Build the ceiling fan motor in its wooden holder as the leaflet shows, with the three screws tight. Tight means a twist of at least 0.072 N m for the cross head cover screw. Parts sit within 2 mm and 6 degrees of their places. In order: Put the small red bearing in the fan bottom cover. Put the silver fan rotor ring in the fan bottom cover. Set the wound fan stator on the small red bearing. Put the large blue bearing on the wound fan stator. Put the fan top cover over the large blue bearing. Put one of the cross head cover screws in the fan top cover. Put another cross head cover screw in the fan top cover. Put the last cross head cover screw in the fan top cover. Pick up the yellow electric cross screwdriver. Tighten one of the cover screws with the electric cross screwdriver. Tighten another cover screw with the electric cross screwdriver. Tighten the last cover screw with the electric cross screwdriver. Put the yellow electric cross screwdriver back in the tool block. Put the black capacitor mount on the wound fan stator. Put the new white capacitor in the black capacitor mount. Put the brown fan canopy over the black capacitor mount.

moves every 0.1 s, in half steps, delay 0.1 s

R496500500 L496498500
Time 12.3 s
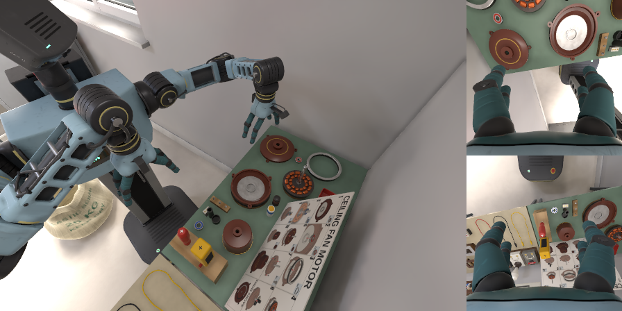C553 R443614317500600500573500568112t519434631i519566631m481566631r481434631e391593273 L521640385500600500427499432112t519566631i519434631m481434631r481566631e487617445

R496496500 L496496500
R496488500e502490502 L496488500e500488500
R498478500e502480502 L498478500e500478500
R498468500e500468500 L498466500e500466500
R496458500e500458500 L496456500e500456500
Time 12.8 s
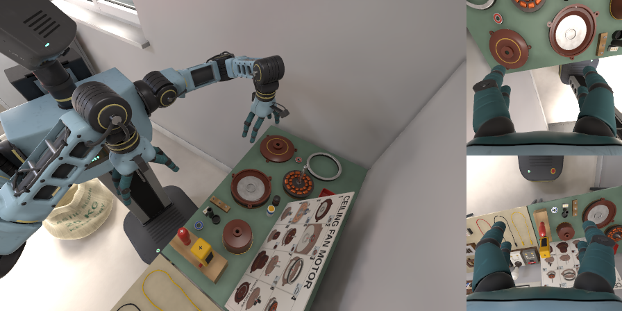C553 R443613317500600500573500568112t519434631i519566631m481566631r481434631e391592273 L520638384499600500427499432112t519566631i519434631m481434631r481566631e487615445

R496446500e500450502 L496446500e500446500
R496438500e502446504 L496438500e502442500
R496442500e502448504 L498442502e502444500
R496450500e502454502 L498450502e500450500
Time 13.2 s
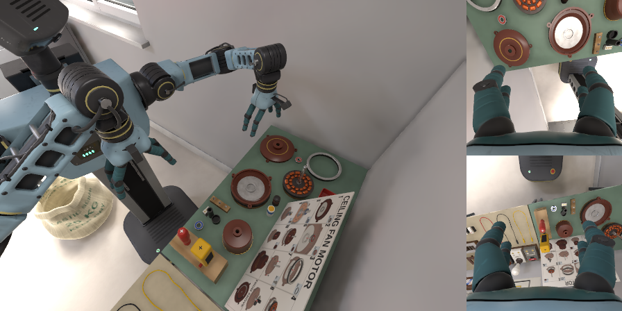C553 R444604317500600500573500568112t519434631i519566631m481566631r481434631e391583273 L520629384499600500427499432112t519566631i519434631m481434631r481566631e487607445

R496454500e502454500 L496454500e500452500
R496452500e502452500 L496450500e500450500
R496450500e500448500 L496448500e500446500
R496448500e502448502 L496446500e500446500
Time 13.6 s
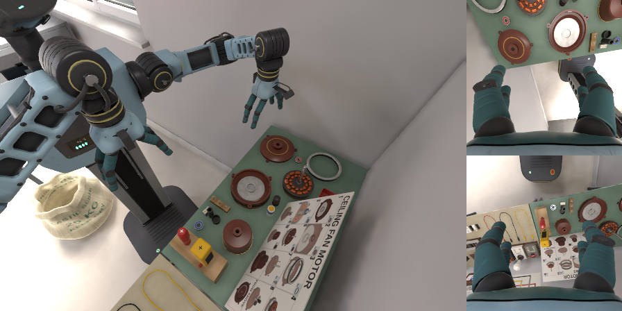C553 R443595317500600500573500568112t519434631i519566631m481566631r481434631e391575273 L521620385499600500427499432112t519566631i519434631m481434631r481566631e487598445

R496448500e502450502 L496448500e500448500
R496448500e502450502 L496446500e500448500
R498450500e502450500 L498450500e500448500
R498448500e502448500 L498448500e500446500
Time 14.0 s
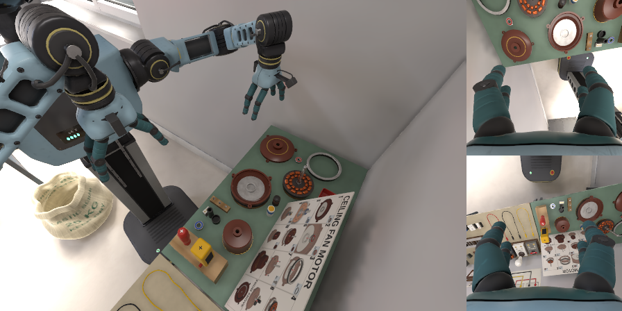C553 R443586317500600500573500568112t519434631i519566631m481566631r481434631e391565273 L520611385499600500427499432112t519566631i519434631m481434631r481566631e487589445

R496448500e502448500 L496446500e500446500
R496444500e500444502 L496442500e500442500
R496448500e500448502 L496446500e500446500
R496452500e502452502 L496452500e500450500
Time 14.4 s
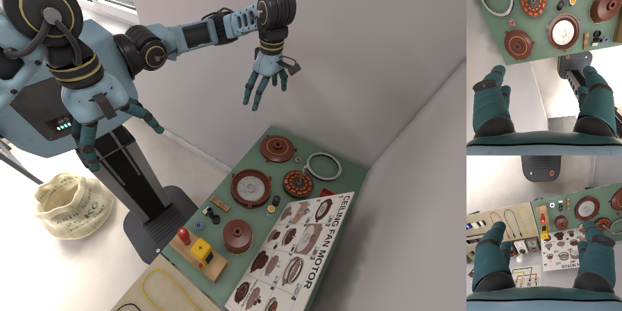C553 R444577317500600500573500568112t519434631i519566631m481566631r481434631e391556273 L521602384499600500427499432112t519566631i519434631m481434631r481566631e487579445

R496450500e502454500 L496450500e500450500
R496448500e502450500 L496448500e500448500
R496446500e502446500 L496444500e500444500
R496446500e500446500 L496444502e500444500
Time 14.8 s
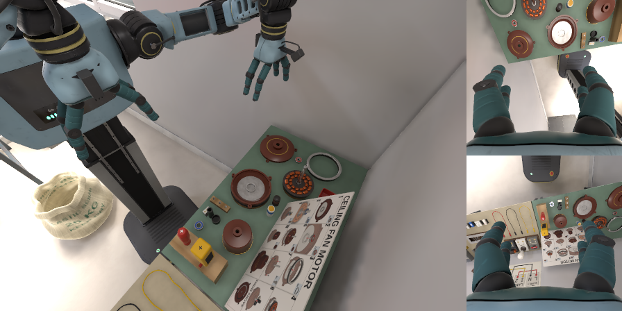C553 R444568317500600500573500568112t519434631i519566631m481566631r481434631e391547273 L521593384499600500427499432112t519566631i519434631m481434631r481566631e487570445

R496446500e500446502 L496444502e500444500
R496450500e502452502 L496450500e500450500
R496458502e500456500 L496458500e500456500
R496470500e500466498 L498470500e498464500
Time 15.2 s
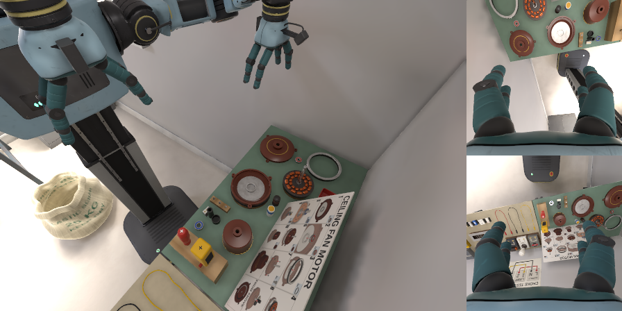C553 R444558317500600500573500568112t519434631i519566631m481566631r481434631e391538273 L520583385499600500427499432112t519566631i519434631m481434631r481566631e487561445

R496482500e500478498 L498482500
R496492500
hold
hold
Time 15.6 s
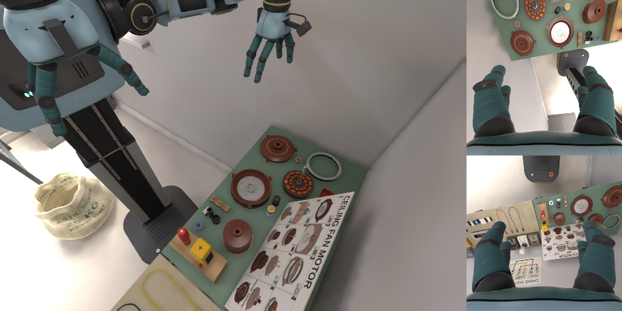C553 R444555317500600500573500568112t519434631i519566631m481566631r481434631e391533273 L521580384499600500427499432112t519566631i519434631m481434631r481566631e487557445

R496498500
R498510490500510498500
R499536466500530496500
R500574432500556494500
R494618398500584492500
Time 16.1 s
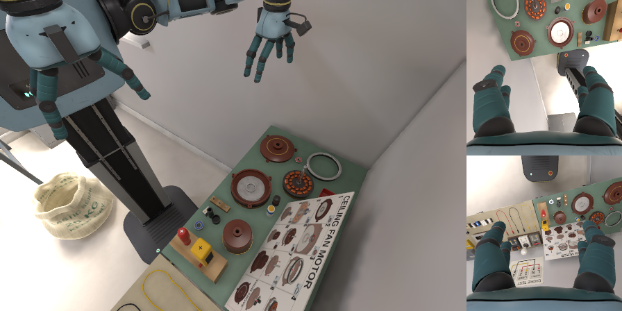C553 R444557315501600500578500563112t519434631i519566631m481566631r481434631e390534271 L521580385499600500427499432112t519566631i519434631m481434631r481566631e487557445

R475658377502606492500
R447694373502620494500
R413714388502624498500e359600445
R382716415502622502500e347590463
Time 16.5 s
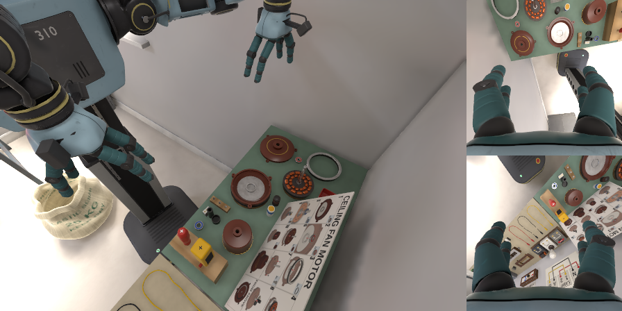C553 R441583295505600499600495509112t519434631i519566631m481566631r481434631e375549259 L521580384499600500427499432112t519566631i519434631m481434631r481566631e487557445

R361698447502612504500e346572482
R357666477504596506500e360554497
R372628499506578506500e382534507
R404586508506554506500
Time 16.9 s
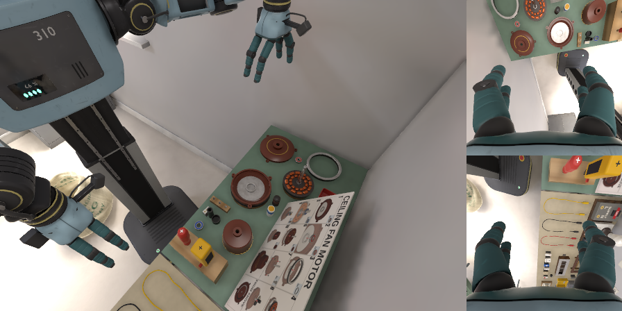C553 R419619283502600498582497442112t519434631i519566631m481566631r481434631e348563255 L521580384499600500427499432112t519566631i519434631m481434631r481566631e487557445

R442546507504532504500
hold
hold
R498500500
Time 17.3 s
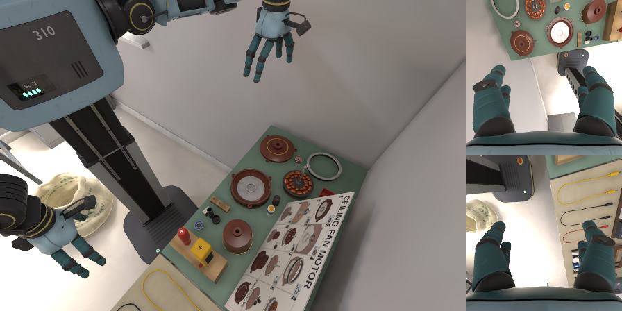C553 R407630285500600501564501423112t519434631i519566631m481566631r481434631e336566256 L520579384499600500427499432112t519566631i519434631m481434631r481566631e487557445

hold
hold
hold
hold
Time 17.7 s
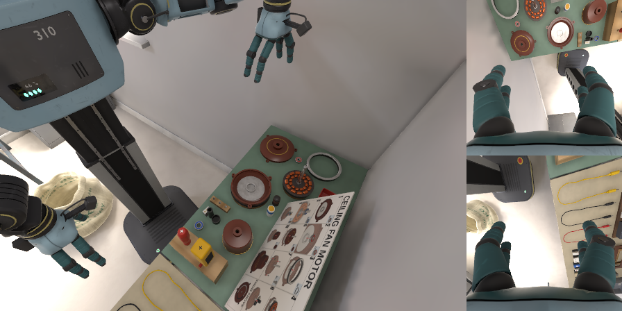C553 R407631285500600501564501423112t519434631i519566631m481566631r481434631e336566256 L521580384499600500427499432112t519566631i519434631m481434631r481566631e487557445

R496498500
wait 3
L496502498498500500500
L496510490494498502500
L497522476486496504500
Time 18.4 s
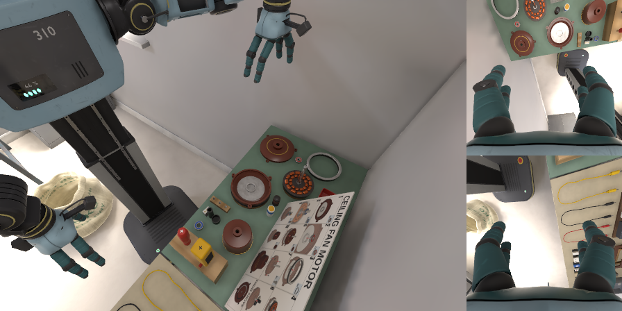C553 R407630284500600501564501423112t519434631i519566631m481566631r481434631e336566256 L521580384499600499427499432112t519566631i519434631m481434631r481566631e487557445

L497538460478494509500
L497552444470490513500
L494564430462484517500
L492572414452478521500
